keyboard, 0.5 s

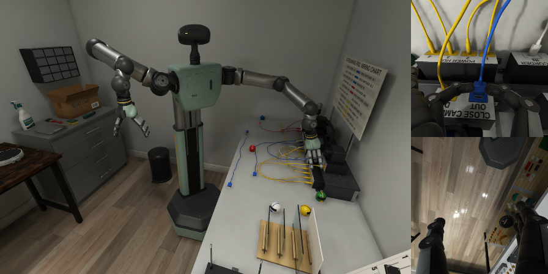R -367 417 852, 0 100 0, 100 0 8, 126, tips 0 -75 145, 23 74 147, 0 74 147, -23 74 147. L 630 666 955, 30 94 -15, 38 2 92, 15, tips 0 18 128, 23 -102 128, 0 -15 130, -23 -103 128. Base. Camera 764, -1 46 89, 100 2 0

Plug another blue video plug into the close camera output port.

L> d8 s2 x15
